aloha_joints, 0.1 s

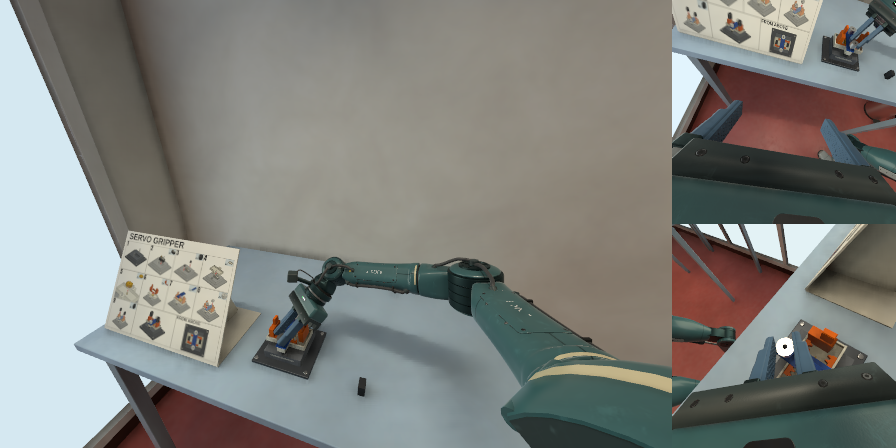R joints 72 42 -88 75 -52 56 -77, 533 -120 889, 0 75 -66, 100 1 0, 23. L joints 4 77 -7 124 -92 49 -14, 439 270 981, 51 -52 -69, -71 -71 0, 110. Torso joints 396. Base. Camera 111 -44 1360, 81 -44 -39, -48 -88 0
[0.077, 1.347, -0.119, 2.160, -1.597, 0.864, -0.244, 1.00, 1.253, 0.739, -1.527, 1.314, -0.903, 0.984, -1.348, 0.21, 0.396, 0.000, 0.000, 0.000]

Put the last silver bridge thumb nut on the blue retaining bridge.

[0.077, 1.347, -0.119, 2.160, -1.597, 0.865, -0.244, 1.00, 1.252, 0.738, -1.527, 1.313, -0.903, 0.984, -1.349, 0.31, 0.395, 0.000, 0.000, 0.000]
